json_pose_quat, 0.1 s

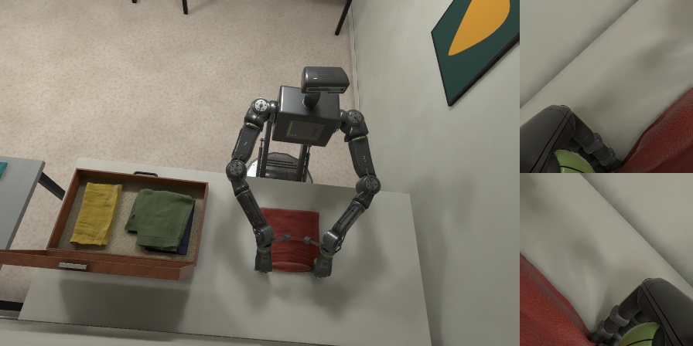R 696 -114 17, 0 -1 -100, 98 18 0, 0, tips 15 37 125, 21 51 126, 2 48 125, -12 46 122, -28 49 109. L 693 116 17, 0 -1 -100, -99 11 0, 0, tips 16 -36 125, 21 -51 126, 4 -48 124, -12 -47 122, -28 -49 109. Base. Camera 961 -269 1516, -44 6 -90, -8 99 10
{"right": {"position": [0.696, -0.114, 0.017], "rotation": [0.004, 0.640, 0.769, -0.002], "gripper": 0.000, "thumb": [0.015, 0.037, 0.125], "index": [0.021, 0.051, 0.126], "middle": [0.002, 0.048, 0.125], "ring": [-0.012, 0.046, 0.122], "little": [-0.028, 0.049, 0.109]}, "left": {"position": [0.693, 0.116, 0.017], "rotation": [0.005, 0.668, -0.744, 0.005], "gripper": 0.000, "thumb": [0.016, -0.036, 0.125], "index": [0.021, -0.051, 0.126], "middle": [0.004, -0.048, 0.124], "ring": [-0.012, -0.047, 0.122], "little": [-0.028, -0.049, 0.109]}, "base": [0.000, 0.000, 0.000]}

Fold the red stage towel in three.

{"right": {"position": [0.695, -0.115, 0.018], "rotation": [0.004, 0.640, 0.768, -0.004], "thumb": [0.020, 0.076, 0.105], "index": [0.019, 0.029, 0.115], "middle": [0.005, 0.039, 0.120], "ring": [-0.012, 0.047, 0.122]}, "left": {"position": [0.692, 0.117, 0.017], "rotation": [0.002, 0.671, -0.742, 0.002], "thumb": [0.019, -0.072, 0.106], "index": [0.018, -0.029, 0.115], "middle": [0.004, -0.041, 0.120], "little": [-0.028, -0.050, 0.109]}}
